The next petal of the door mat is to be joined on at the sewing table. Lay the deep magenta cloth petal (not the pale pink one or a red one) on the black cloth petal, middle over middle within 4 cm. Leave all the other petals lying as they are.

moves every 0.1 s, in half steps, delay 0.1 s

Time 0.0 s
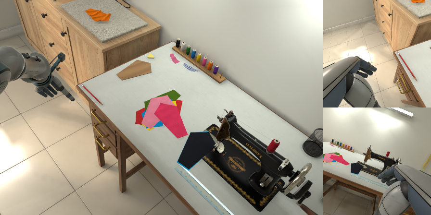C548 R505684298505589546578468554093t515490622i521603619m504605623r487605619l472601598e448618190 L429688427549587505568466435093t515510622i521397619m504395623r487394619l472398598e429587339

hold
Lm500501500
Li498500500m500515501r500508502l500502501
Li496500500m500539494r500536501l501519507
Li495500500m501558477r501558485l504543503
Lm502552466r503561465l509561482
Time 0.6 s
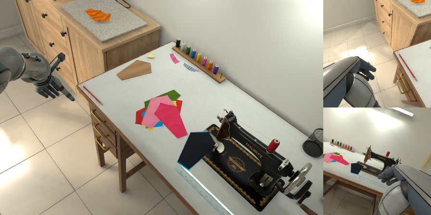C548 R505684298505589546578468554093t515490622i521603619m504605623r487605619l472601598e448618190 L429688427549587505568466435081t515510622i518397619m504432618r487428621l473417605e429587339

Lm502531470r504540462l509549468
Li499500500r503517471
Lm501503493l503508483
Lt500499500i500501500
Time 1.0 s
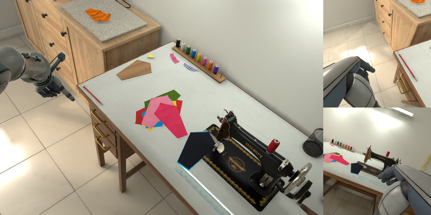C548 R505684298505589546578468554093t515490622i521603619m504605623r487605619l472601598e448618190 L429688427549587505568466435065t515510622i516397619m506463588r491468581l481466574e429587339

L517500500503506501500t500488500i499511503r500501497l501501497
L542498499507516502500
L568498497511524500500t500489500
L582498496514528499500t500488500i500510502
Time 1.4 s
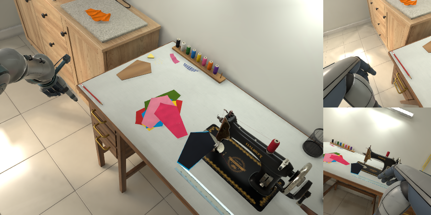C548 R505684298505589546578468554093t515490622i521603619m504605623r487605619l472601598e448618190 L437688427549587504560469426049t515499622i515407621m506463587r491469578l481468571e429587337

L588500496515530501500t500489500i500511502
L591500497515532501500t500490500i500512501
L591500497515534501500t500493500i500512501
L589500498515532501500t500495500i500504500
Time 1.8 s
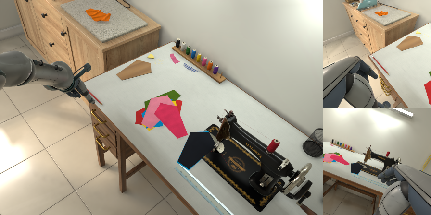C548 R505684298505589546578468554093t515490622i521603619m504605623r487605619l472601598e448618190 L457688426549587502541480411030t515487622i515420623m507463587r491469578l481468571e427585339

L591502497517532500500t500496500i500503500
L590504495516532498500t500495500i500498500
L590506495514532499500t500500499
L591508497515532501500t500499500i500499500
